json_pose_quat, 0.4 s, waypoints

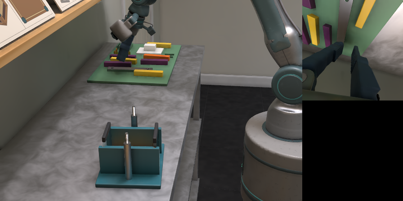R 653 11 83, 35 11 -93, -33 95 -1, 26. Base. Camera -118 1296 574, 41 -81 -41, -90 -44 -2
{"arm": {"position": [0.653, 0.011, 0.083], "rotation": [0.185, -0.163, 0.969, 0.028], "gripper": 0.026}, "base": [0.000, 0.000, 0.000]}

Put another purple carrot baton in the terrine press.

{"arm": {"position": [0.692, -0.061, 0.073], "rotation": [0.214, -0.152, 0.964, 0.033]}}
